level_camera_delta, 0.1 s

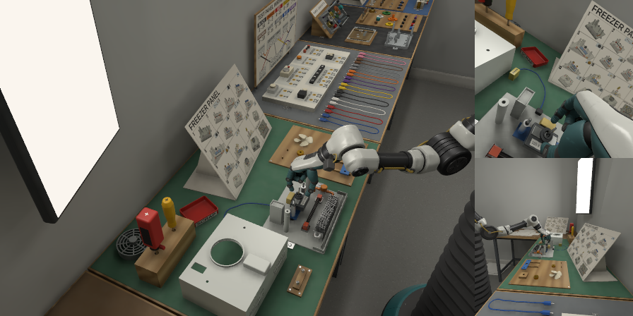R 162 841 842, -7 99 -12, -89 0 45, 20, tips 15 22 125, 15 72 126, 6 43 74, -10 40 66, -22 40 58. Base. Camera 927, -2 64 76, 100 3 0

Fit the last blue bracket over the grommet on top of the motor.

R500499501500500500501t500500500i500500500m500500499r500500501l500499501 B500500500
